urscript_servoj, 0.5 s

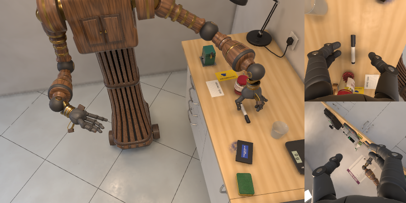R joints -5 7 111 69 -59 160, 542 -87 177, 57 78 -25, -64 23 -74, 67, tips 0 -43 145, 23 42 147, 0 42 147, -23 101 131. L joints 14 56 68 54 -85 68, 491 674 99, 10 3 -99, -6 -100 -4, 70, tips 0 44 145, 23 -44 147, 0 -44 147, -23 -99 132. Torso joints 917. Camera 1206 167 1165, -62 2 -79, 12 99 -7
servoj([-0.0828, 0.1253, 1.9352, 1.2051, -1.0336, 2.7845]) # right
rq_move(119) # right
set_thumb([0.000, -0.043, 0.145]) # right
set_index([0.023, 0.042, 0.147]) # right
set_middle([0.000, 0.042, 0.147]) # right
set_ring([-0.023, 0.101, 0.131]) # right
servoj([0.2475, 0.9793, 1.1815, 0.9354, -1.4824, 1.1885]) # left
rq_move(112) # left
set_thumb([0.000, 0.044, 0.145]) # left
set_index([0.023, -0.044, 0.147]) # left
set_middle([0.000, -0.044, 0.147]) # left
set_ring([-0.023, -0.099, 0.132]) # left
set_torso([0.917])

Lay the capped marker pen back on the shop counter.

servoj([-0.0810, 0.1239, 1.9332, 1.2029, -1.0344, 2.7850]) # right
rq_move(55) # right
set_thumb([0.000, -0.059, 0.145]) # right
set_index([0.023, 0.059, 0.147]) # right
set_middle([0.000, 0.058, 0.147]) # right
set_ring([-0.023, 0.103, 0.129]) # right
servoj([-0.1076, 1.2853, 1.5251, 1.2627, -1.3470, 1.4687]) # left
rq_move(53) # left
set_thumb([0.000, 0.060, 0.145]) # left
set_index([0.023, -0.058, 0.147]) # left
set_middle([0.000, -0.058, 0.147]) # left
set_ring([-0.023, -0.102, 0.129]) # left
